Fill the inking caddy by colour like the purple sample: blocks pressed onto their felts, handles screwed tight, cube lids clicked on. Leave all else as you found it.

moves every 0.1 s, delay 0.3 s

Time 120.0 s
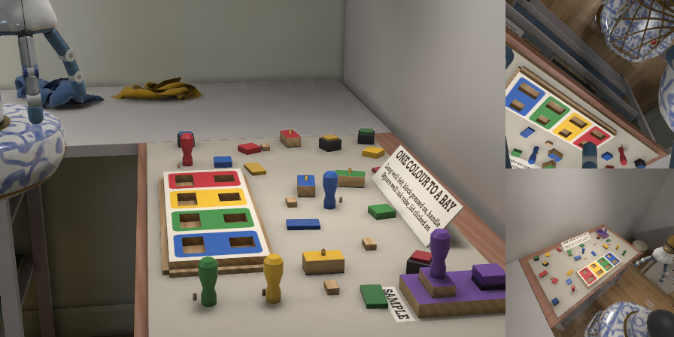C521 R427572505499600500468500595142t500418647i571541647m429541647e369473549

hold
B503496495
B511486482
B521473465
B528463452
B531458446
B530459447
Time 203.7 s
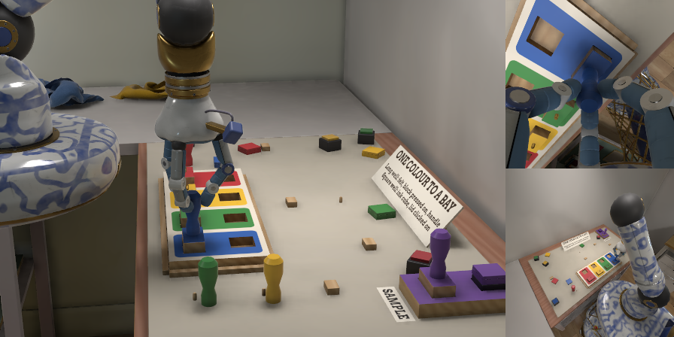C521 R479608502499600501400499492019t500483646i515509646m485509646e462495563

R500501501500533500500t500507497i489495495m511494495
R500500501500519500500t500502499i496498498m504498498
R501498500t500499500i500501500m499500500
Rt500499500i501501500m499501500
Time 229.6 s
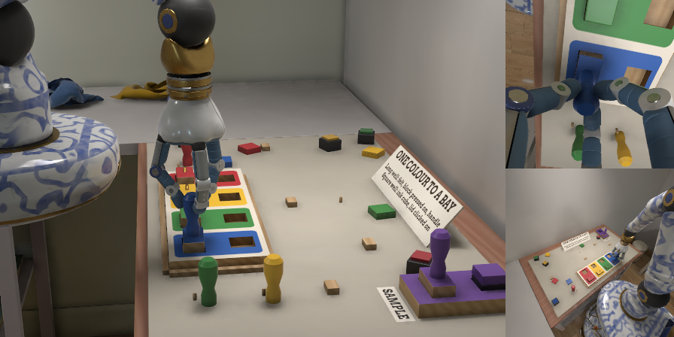C521 R479609503500600500598501479018t500482646i512506644m485511645e441480533

hold
R500502500500502500500
R500503501500505500500t500515493i490499496
R500503501500506500500
R500503500501506500500
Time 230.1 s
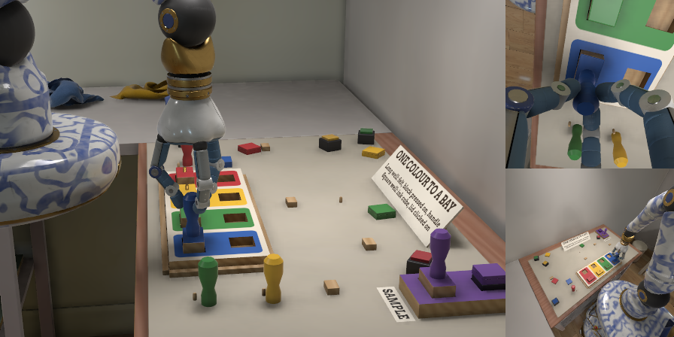C521 R479609503499600500598501481018t500482646i511509644m485511645e441480533

R500503500501506500500i492498497
R500500500500499500500
hold
hold
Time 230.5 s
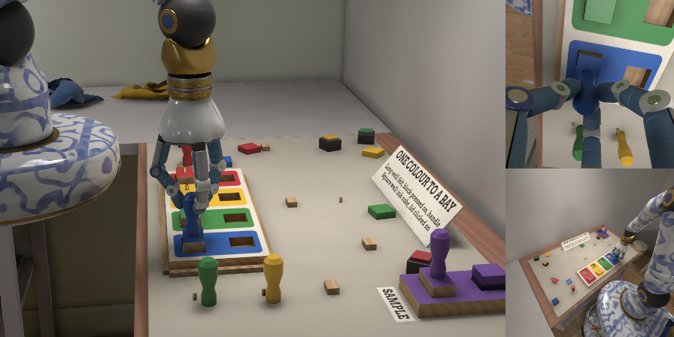C521 R479609503500600501597501474018t500481646i511509644m486511645e441480533

hold
hold
R500502501500495500500
R500503501500490500500t500512494i494498497m511487492
R500502501500493500500t500504498i498499499m503495498
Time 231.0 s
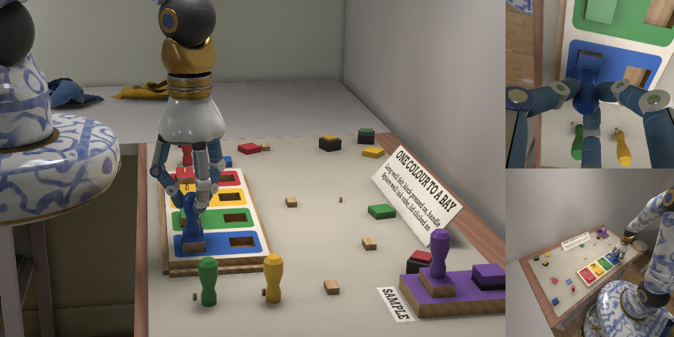C521 R479609503500600500597500477018t500481646i511508645m486511645e441480533

Rt500499500i501500500m500501500
R500500500t500499500i502500500m500501500
R499499500t500498500i503501500m499501500
Rt500498500i503501500m499501500
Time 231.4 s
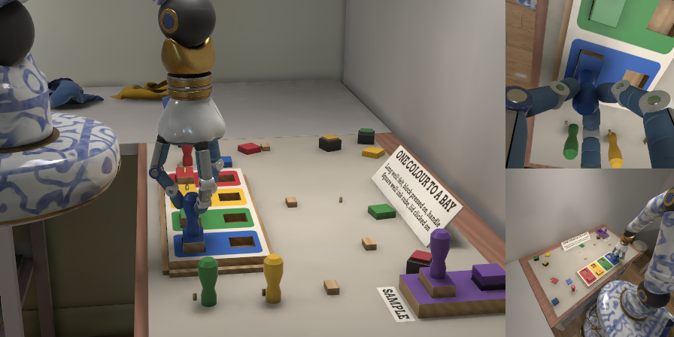C521 R479609504500600500599500486019t500480646i511509645m484511645e441480533

Rt500494500i507503501m495502500
Rt500494500i509504501m492502500
Ri509503502m494501501
R500499500i506502501
R500492500
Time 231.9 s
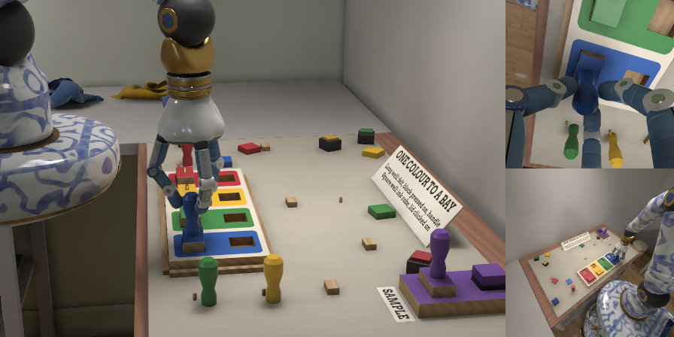C521 R479609504500600500599500486026t500477646i515510645m482513646e440480533

R500485498500498500500
R502479490500488500500t500500501
R504478479500477500500t500499501i501500500m499500500
R506484466500465501500
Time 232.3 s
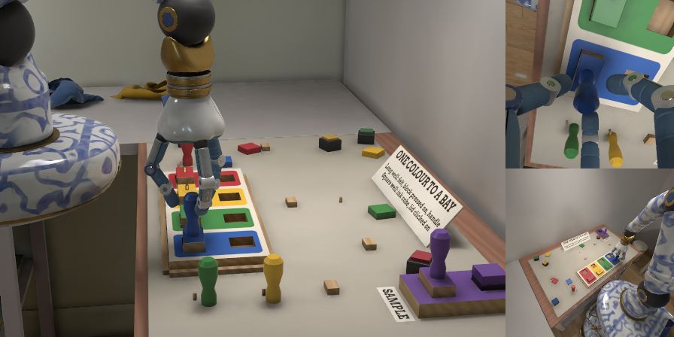C521 R479608504500600500599500486039t500472646i523514646m476514647e439479533

R507494458499455501500
R509503454499451500500
R509508455500452500500
R508513458500455500500
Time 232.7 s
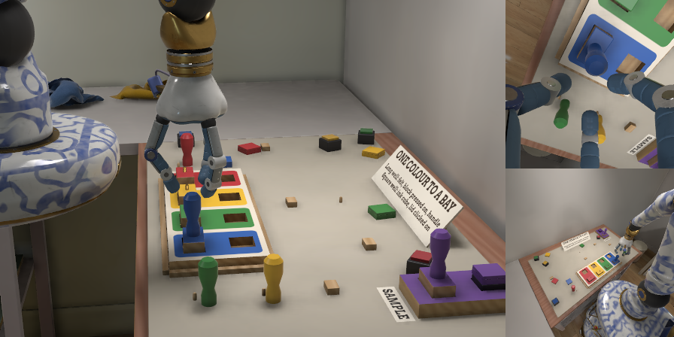C521 R481599495500600501599500517040t500472647i524514646m476514647e436478531

R506517464499462500500
R504517476499474500500
R502515489499487500500
R501509497499495499500
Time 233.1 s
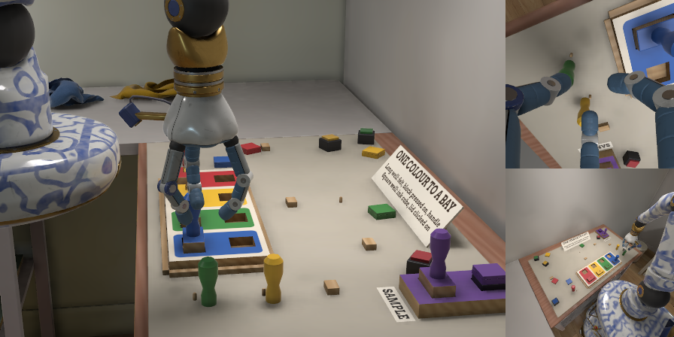C521 R484603477500600502565498576040t500472647i524514646m475514647e440484517

hold
hold
hold
R500504500
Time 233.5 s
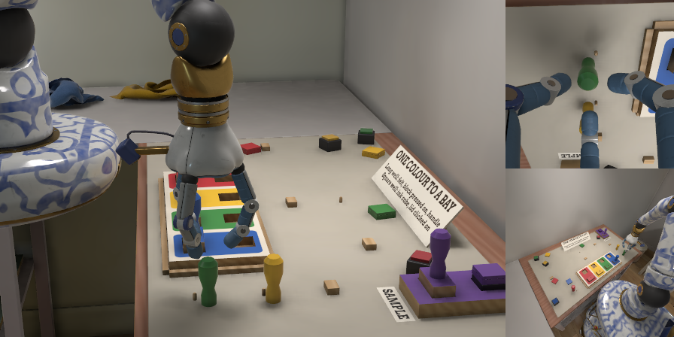C521 R485609470500600502543499590040t500472647i524514646m475514647e443489510

R500508499
R500514499500500501500
R500517500t500504500i498499500m502499500
R500516500t500509500i493496500m507496500
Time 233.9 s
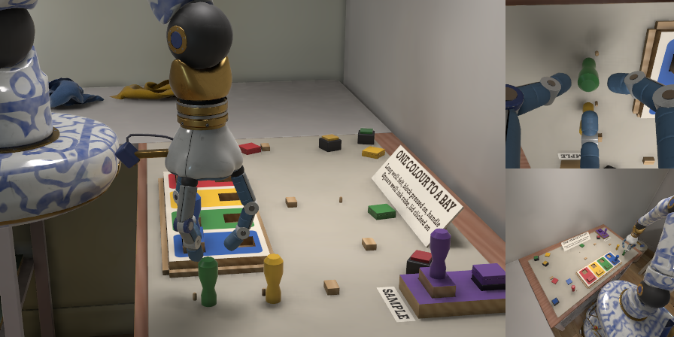C521 R485610470501600501543499590040t500472647i524514646m475514647e443489510

R500512500t500512500i490494500m510494500
R500507500t500503499i498499499m503498499
Rt500506497i493496497m507496497
Rt500501500i497498500m501500500
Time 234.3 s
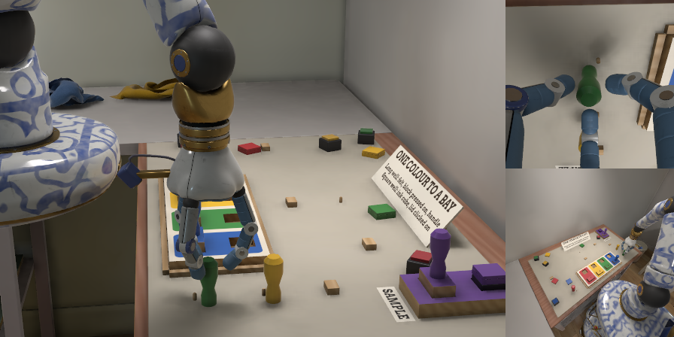C521 R485616470500600501543499590031t500477647i521512647m479512647e445492508

Rt500503499i497498499m504498499
Rt500506498i492496497m508495497
Rt500509496i489494494m512493494
hold
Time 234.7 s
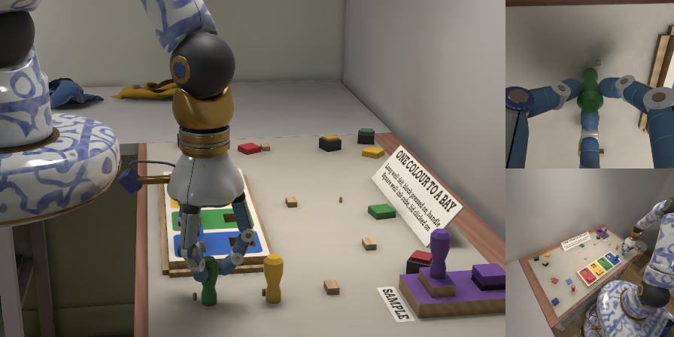C521 R485617470500600501543499590022t500482646i516509646m483510646e446493507

hold
R500492500
R499482500t500509496
R499469501i489494494m512494494
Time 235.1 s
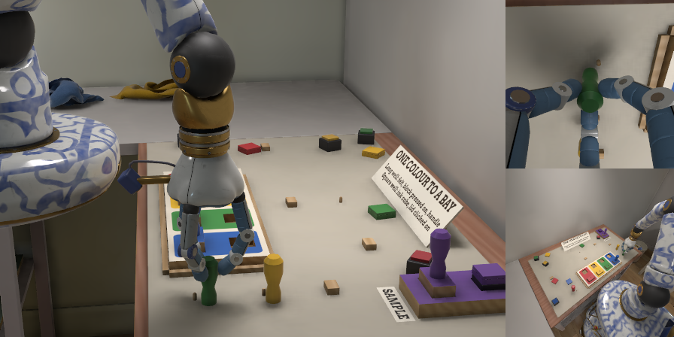C521 R485617470500600501543499590019t500483646i516509646m484509646e446493507

R499459504500498500500
R497456515500489500500i488493494
R495458528501479501500
R493464539501470501500
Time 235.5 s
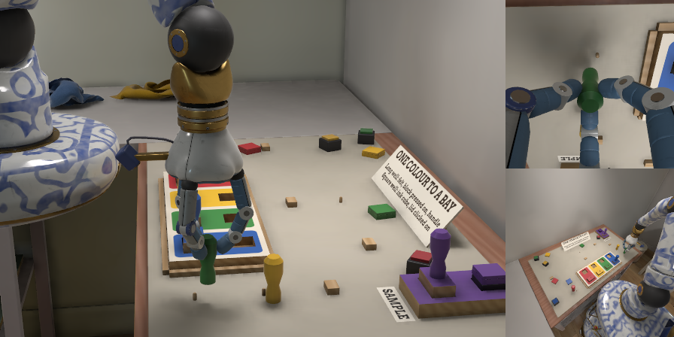C521 R485608470500600501543499590019t500483646i515509645m484509646e443489510

R492472545501465501500
R492479550500461501500
R492485553500458500500
R491493554501458501500
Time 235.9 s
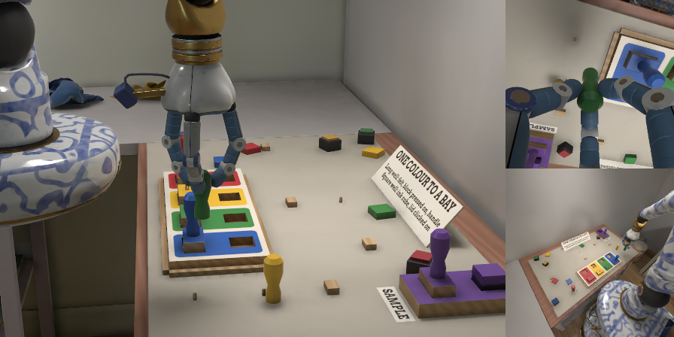C521 R483591483500600501511499599019t500483646i515509645m484509646e433480521

R491500554501458501500
R492511552501459501500
R493521548501462501500
R495531537501471501500
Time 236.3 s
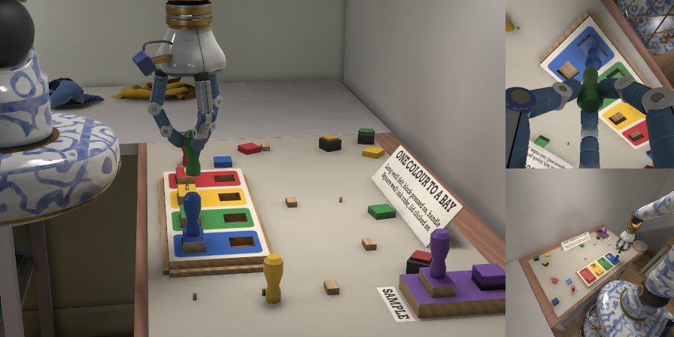C521 R480586505499600500453499588019t500483646i515509645m484509646e423474533

R497535524501481500500
R498530512501490500500
R499521505501496500500
R500511501
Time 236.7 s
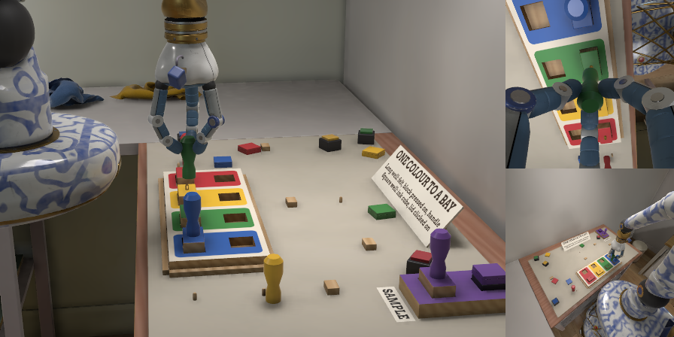C521 R477596523498600500417498555019t500483646i515509645m484509646e422473537

hold
hold
hold
hold
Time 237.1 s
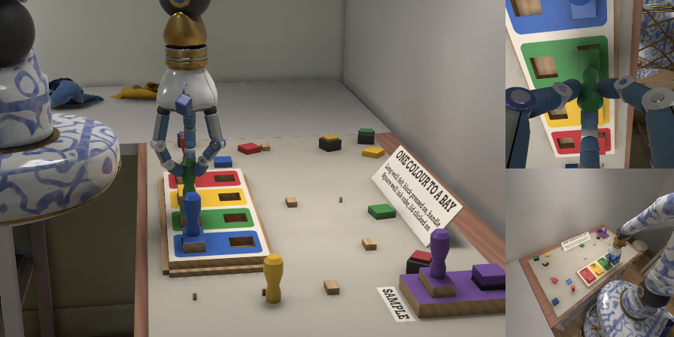C521 R477603525498600501413498550019t500483646i515509645m484509646e429475533

R501503500
R501507501
R501509501
R500509500
R500507499
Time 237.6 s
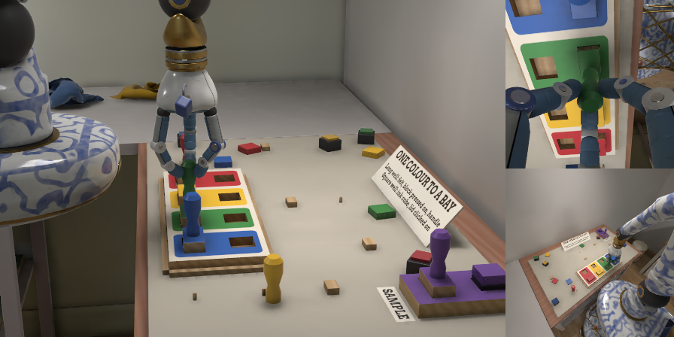C521 R477604525498600501414498550019t500483646i515509645m484509646e429475533

R500505500500502500500
R499503500500512500500
R499503500500524499500
R499502500500538499500
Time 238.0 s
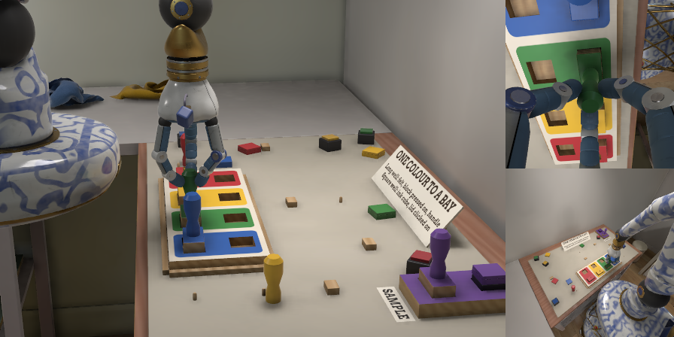C521 R477607525498600501414498551019t500483646i516509645m484509646e432477531

R499502500500548500500
R500502500500553500500
R500502500500554500500
R500502500500554500500i488495494m512493494
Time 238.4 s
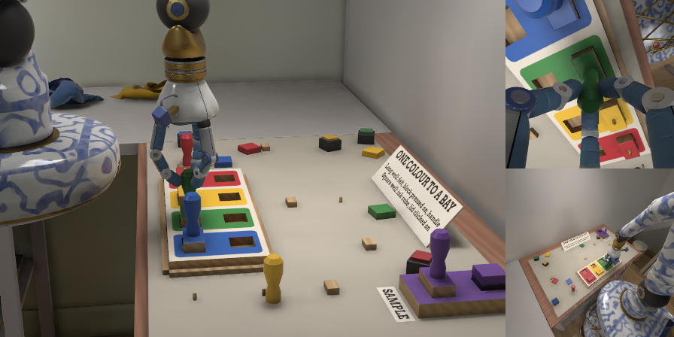C521 R477608525499600501441499581019t500483646i516508645m485509645e432476533

R500502500501555500500
R500502501501554500500
R500502501500554500500
R500502501500554500500
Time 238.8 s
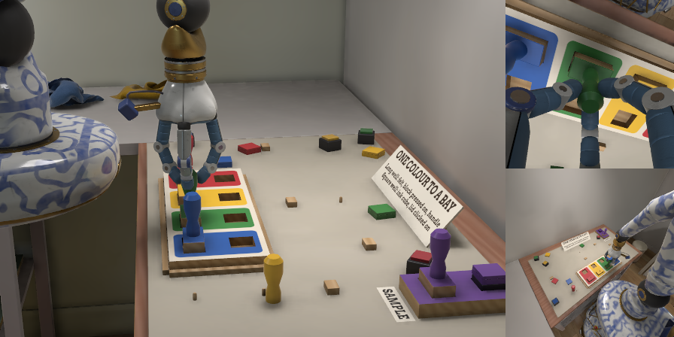C521 R476608525499600501516499599019t500483646i516508645m485509645e433476536

R500502501500555500500
R500502501501554500500
R500502501501554500500
R500502501500554501500
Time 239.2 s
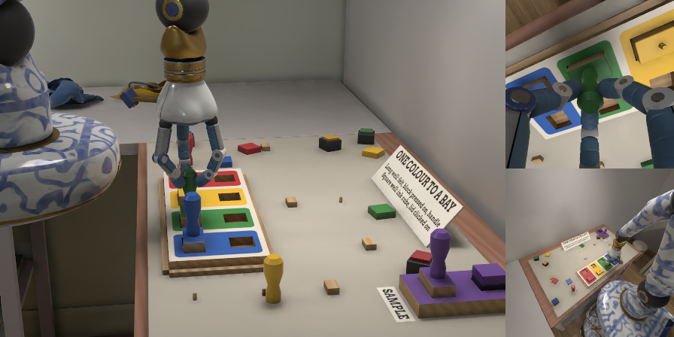C521 R476608525499600501581500559019t500483646i515509645m484509645e434476539

R501502501500554501500
R501502501500555500500e506502511
R500502501501554500500
R500502501501554500500
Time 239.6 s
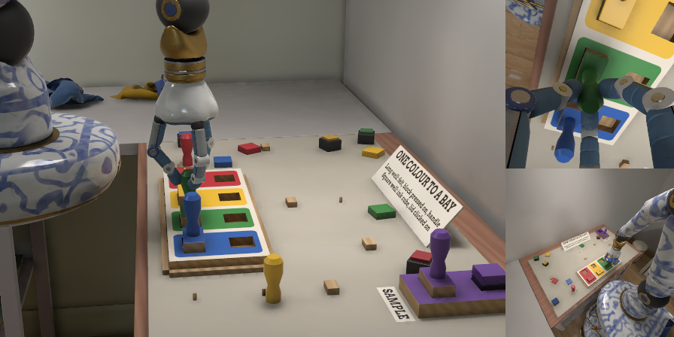C521 R476608525498600501599502484019t500483646i515509645m484509645e435476542

R501502500500554500500
R501502501500554500500
R501502501500554500500
R500502500501554501500
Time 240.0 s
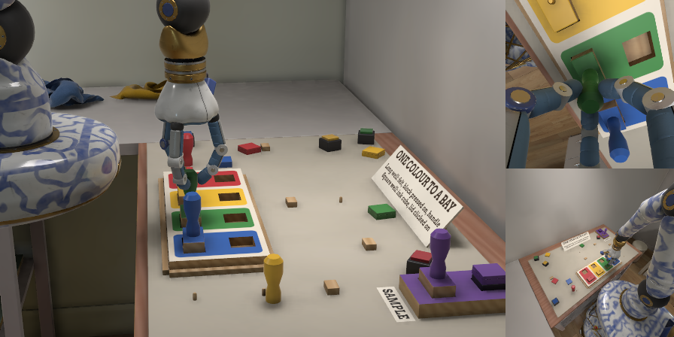C521 R476608525499600501558502418019t500483646i515509645m484509645e437477546

R500502500501553501500
R501502500500553500500e507505516
R501502501500555500500
R500502501500554501500
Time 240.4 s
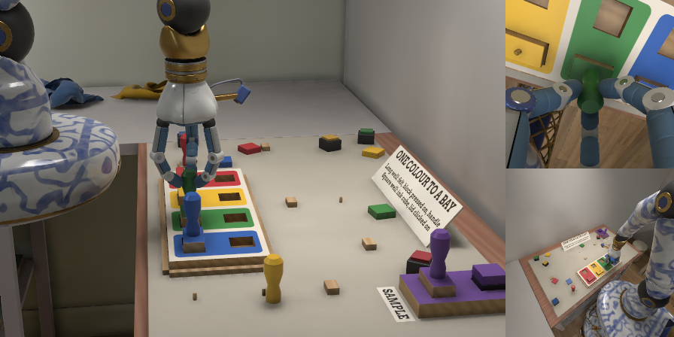C521 R476608524498600501483501401019t500483646i515509645m484509645e439478550

R500502500500554501500
R500502500500554501500
R500502500500554500500
R500502501500554501500
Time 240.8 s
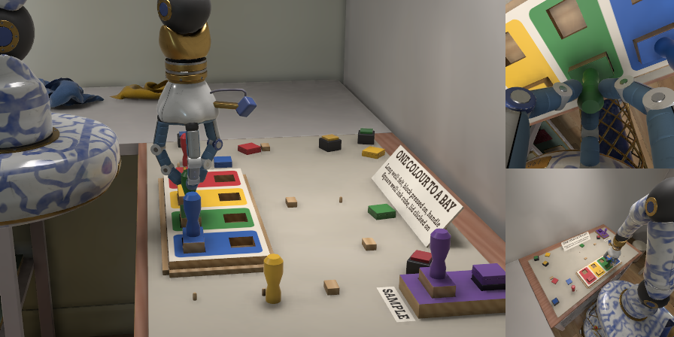C521 R477608524499600501418499442019t500484645i516509645m484509645e441479556

R500502501500553501500
R500502501500545501500
R500502501501534500500t500506497i490496496m509495496
R500499501501518500500t500502499i497499499m503498499
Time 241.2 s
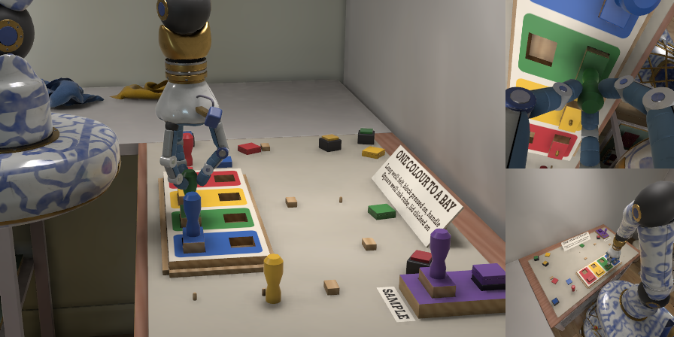C521 R477608524498600501401498517019t500484645i516509645m484509645e444482563

R499497501t500499500i501500500m499500500
Rt500499500i501501500m499501500
R500499500500499500500t500498500i501501500m499501500
R500500500500488500500t500498500i502501500m498501500
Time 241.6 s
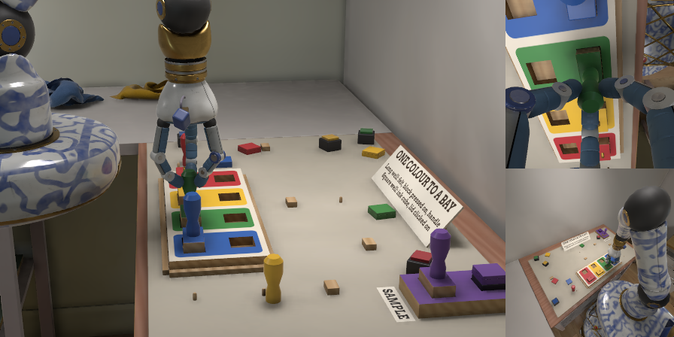C521 R477607524499600501416498554020t500483646i516509646m484510646e446484568

R500500500500475500500t500494500i505503500m495503500
R500499500500461499500t500493500i505503500
R500499500500451499500m496502500
R500500500500447499500t500497501i502502501
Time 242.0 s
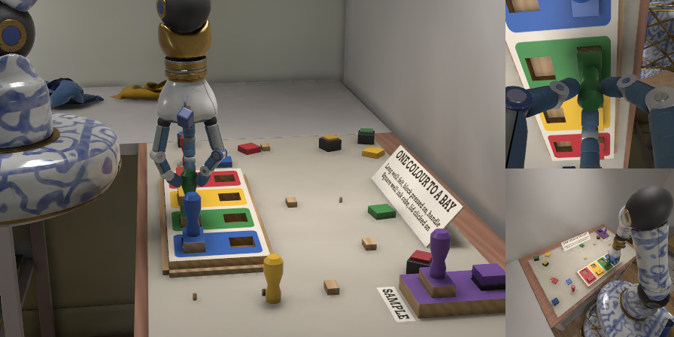C521 R476607524498600501410498544025t500480646i518510646m482511646e445484568

R501500499500446499500t500498501
R500500500500445499500
R500500500500445499500m499500500
R500500500500445499500
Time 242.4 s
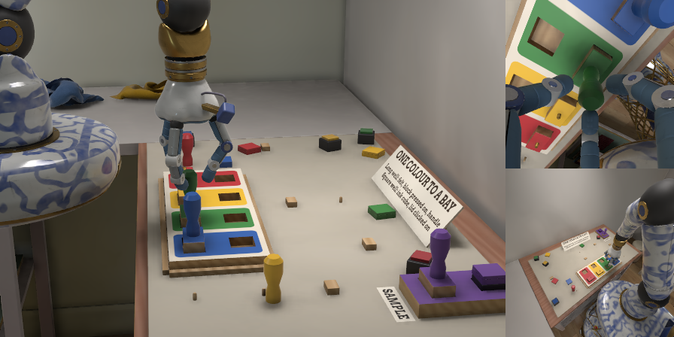C521 R476607524499600501403499474037t500474646i523513646m477513646e442480561

R500500500499446499500
R500499500500446499500
R500499500500446500500
R500500500500446500500
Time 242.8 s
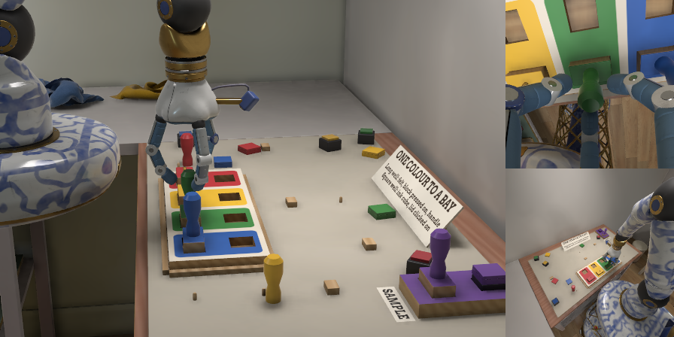C521 R477607524499600501452501412038t500473647i523514647m477513646e439478554

R500500501500446500500
R500500500500445500500
R500500500500445499500
R500500500500445499500
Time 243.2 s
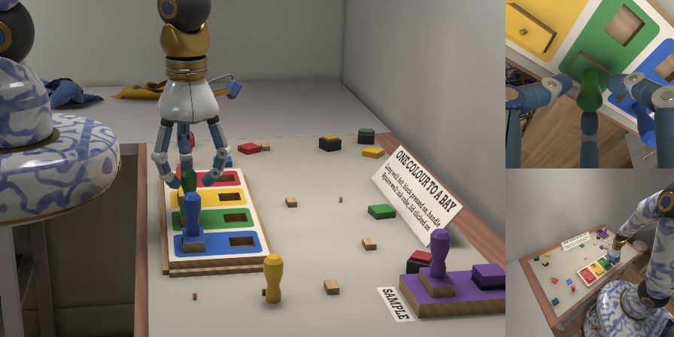C521 R477607525499600501530502405038t500473647i523514647m476513646e437477549

R499500500500446500500
R499500500500446500500
R500500500500445500500
R500499500500445500500
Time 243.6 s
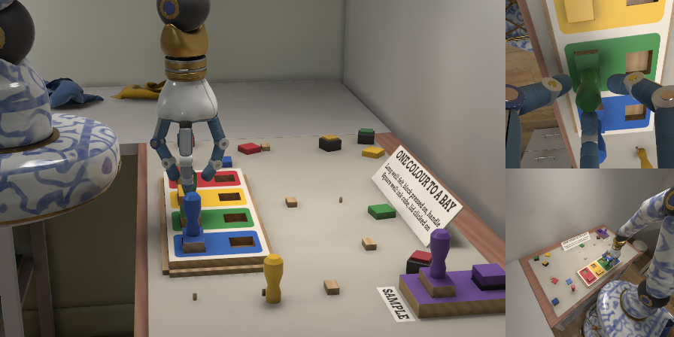C521 R477607525499600501590501456038t500473647i523514647m476513646e436477545

R500499500500446500500
R499500500500446500500
R499500499500445500500
R500500499500446500500
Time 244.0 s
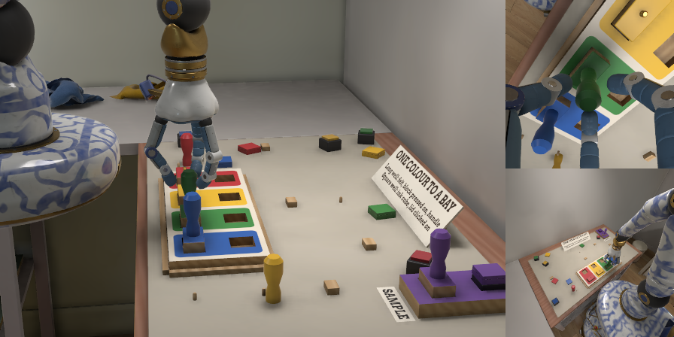C521 R476607525499600501594501534038t500473647i523514647m476513646e435476541

R500500500500446500500
R500500500500445500500
R500500499500445500500
R500500499500445500500
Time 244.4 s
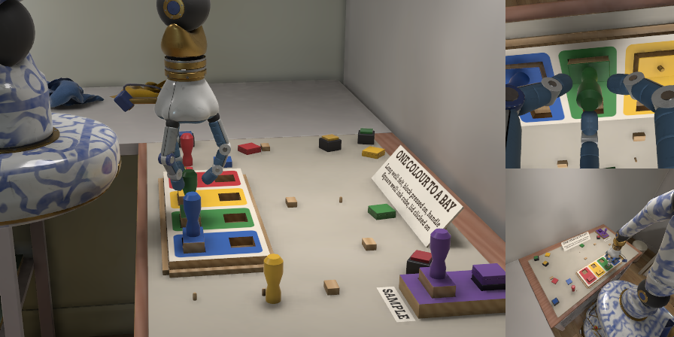C521 R476607525498600501540499591038t500473647i523514647m476513646e434476538

R500500500500445500500t500503500i498498500m502499500
R500499500500446500500t500509500i493495500m507496500
R500499500500447500500t500512500i490494500m510495500
R501500500500456500500t500505500i493496500m507496500
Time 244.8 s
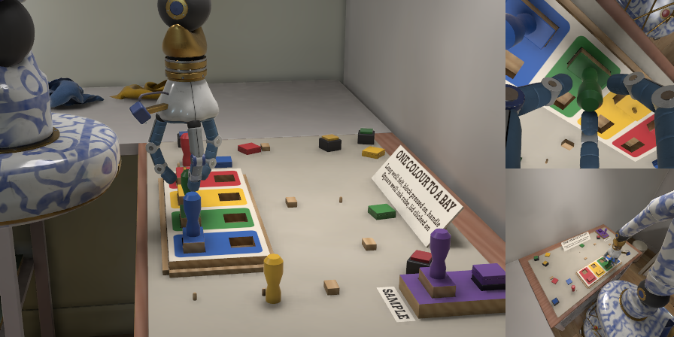C521 R476607525498600501462498592038t500473647i523514647m476513646e433476535

R500500500500467500500t500504498i494497497m505497498
R500500500500481500500t500507496i491494494m508496495
Rt500511494i487492492m513494493
hold
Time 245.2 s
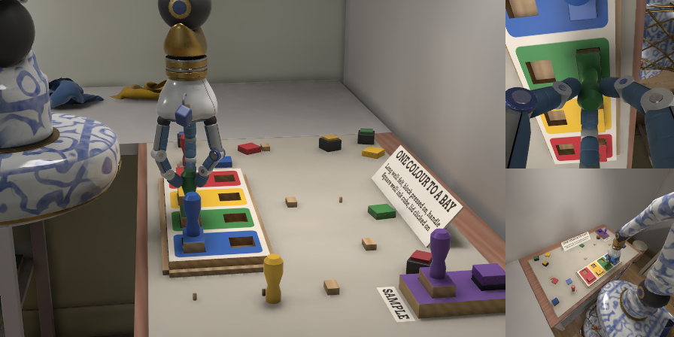C521 R477607525498600501411498546022t500481647i516510647m483509647e432476533

Rt500509496i489493494
R500500500
R500502500i489492494e501501495
R500504500500502500500e502502493
R499504499500512500500e502501495
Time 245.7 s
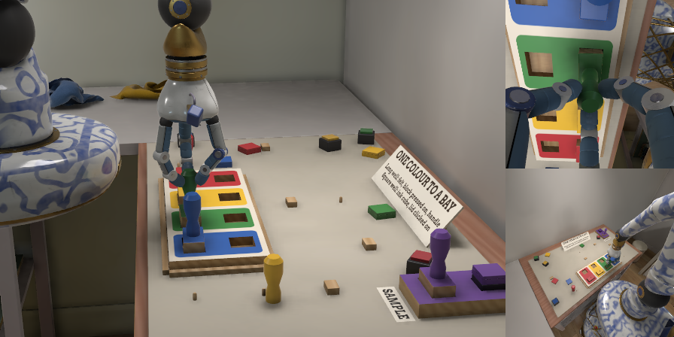C521 R477607525498600501407498535019t500483645i515509646m484509646e432476532

R499503500500525500500
R500503501500540500500
R500503500500550500500
R499503500500554500500
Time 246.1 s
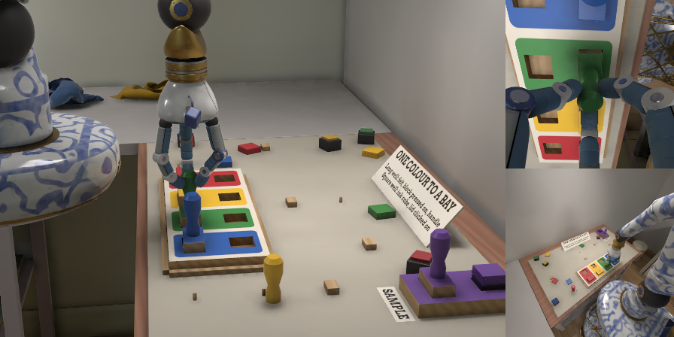C521 R477608525499600501409498542019t500483646i516508646m484509645e432477530

R499502501500555500500
R500502501500556500500
R500503501500556500500
R500503501500555500500i487494494m511494495
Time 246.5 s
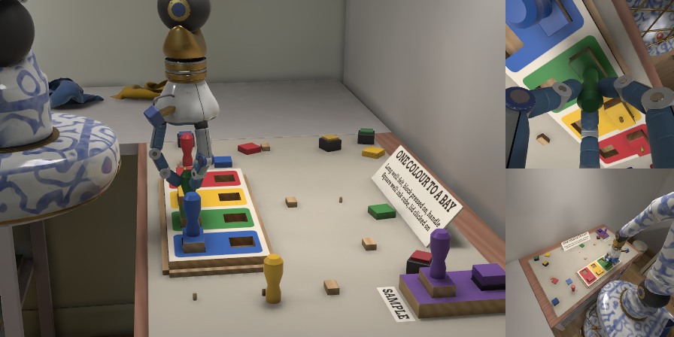C521 R476608525499600501454498589019t500483646i516508646m485509645e433476533

R500502501500556500500
R500502501500556500500
R500503501500556500500
R500503500500556500500
